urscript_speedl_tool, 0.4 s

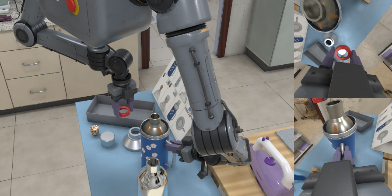R 86 862 884, -66 42 63, 69 0 72, 13. L -92 763 972, 0 100 0, -82 0 -57, 49. Base. Camera 1030, 0 59 81, 100 1 0

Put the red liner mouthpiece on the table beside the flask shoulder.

speedl(in_tool([0.000, 0.000, 0.000, 0.00, 0.00, 0.00]), a=5) # right
rq_move(255) # right
speedl(in_tool([-0.050, 0.045, 0.222, -0.01, -0.01, 0.31]), a=5) # left
rq_move(163) # left
set_base([0.000, 0.000, 0.000])
